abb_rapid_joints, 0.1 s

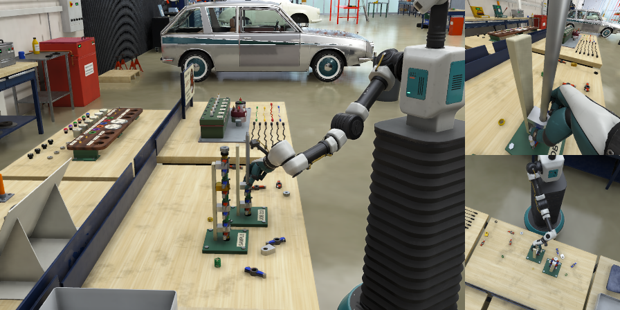R joints 46 -7 32 -54 -78 143, 633 -293 887, 48 -22 -85, -42 -91 0, 31, tips 15 15 124, 15 79 126, 6 43 74, -10 40 65, -22 39 58. Torso joints 411. Base. Camera 1548 1146 1587, -48 -81 -32, -86 51 -1
MoveAbsJ [46.1,-7.0,31.5,-53.5,-78.5,143.1], vmax, fine, tool0;
g_MoveTo 31.0;
Set_thumb [15.2,15.1,124.2];
Set_index [14.8,79.0,125.6];
Set_middle [6.5,43.3,73.6];
Set_ring [-10.0,40.4,65.1];
Set_little [-21.7,39.4,57.9];
Set_torso [411.3];
Set_base [0.0,0.0,0.0];

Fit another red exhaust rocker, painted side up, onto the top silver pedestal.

MoveAbsJ [41.1,-8.2,41.7,-54.1,-82.1,139.2], vmax, fine, tool0;
g_MoveTo 31.2;
Set_thumb [15.3,14.5,124.2];
Set_index [14.9,79.2,125.5];
Set_middle [6.5,43.4,74.3];
Set_ring [-10.0,40.4,65.2];
Set_little [-20.7,39.4,59.7];
Set_base [0.0,-0.1,0.0];
